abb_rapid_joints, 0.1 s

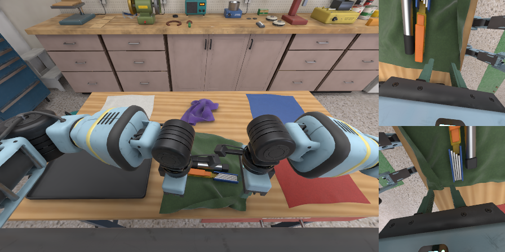R joints 87 43 -75 134 81 -101 5, 316 -157 926, -10 -1 -100, 99 -12 -10, 39. L joints 96 19 -86 123 78 -96 4, 321 26 925, -1 -1 -100, -99 16 1, 39. Torso joints 451. Base. Head 0 49. Camera 166 0 1363, 66 0 -75, 0 -100 0
T_ROB_R: MoveAbsJ [86.8,42.8,-75.3,133.7,81.2,-101.2,5.4], vmax, fine, tool0;
T_ROB_R: g_MoveTo 39.5;
T_ROB_L: MoveAbsJ [96.1,19.1,-86.3,123.1,77.8,-96.0,3.7], vmax, fine, tool0;
T_ROB_L: g_MoveTo 38.9;
Set_torso [450.8];
Set_base [0.0,0.0,0.0];
Set_head [-0.1,48.7];

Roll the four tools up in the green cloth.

T_ROB_R: MoveAbsJ [85.6,40.4,-76.7,134.3,79.2,-101.0,8.6], vmax, fine, tool0;
T_ROB_L: MoveAbsJ [95.1,21.5,-87.7,127.7,76.7,-95.7,6.0], vmax, fine, tool0;
Set_base [0.1,0.1,0.0];
